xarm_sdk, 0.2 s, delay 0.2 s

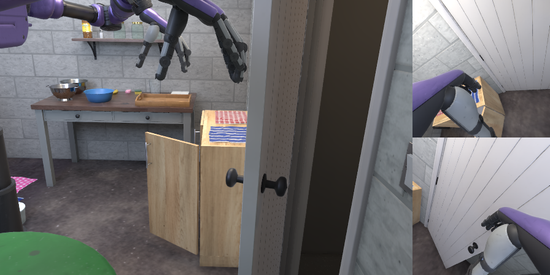R 778 -281 1299, 0 0 -100, 100 0 0, 168, tips 26 -18 216, 37 182 218, 7 183 219, -22 184 213, -49 181 180. L 645 324 1249, -11 -3 -99, -98 -14 11, 168, tips 26 18 216, 37 -182 218, 7 -183 219, -22 -184 213, -49 -181 180. Camera 737 -1168 1419, 7 94 -32, 100 -7 2
right.set_servo_cartesian([778.1, -281.4, 1299.2, -179.9, 0.0, 90.0])
right.set_gripper_position(850)
right.move_thumb(26.1, -18.5, 216.2)
right.move_index(36.9, 182.3, 218.3)
right.move_middle(6.9, 183.1, 219.3)
right.move_ring(-21.9, 183.8, 212.8)
right.move_little(-49.1, 180.7, 180.0)
left.set_servo_cartesian([645.4, 323.8, 1248.6, 173.8, -0.7, -82.0])
left.set_gripper_position(850)
left.move_thumb(26.3, 18.5, 216.2)
left.move_index(36.9, -182.4, 218.3)
left.move_middle(7.0, -183.0, 219.2)
left.move_ring(-21.9, -184.0, 212.7)
left.move_little(-49.1, -180.8, 180.0)

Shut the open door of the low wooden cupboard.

right.set_servo_cartesian([777.9, -281.9, 1299.1, -180.0, 0.1, 90.0])
left.set_servo_cartesian([611.9, 358.9, 1160.8, 167.4, 0.3, -74.0])
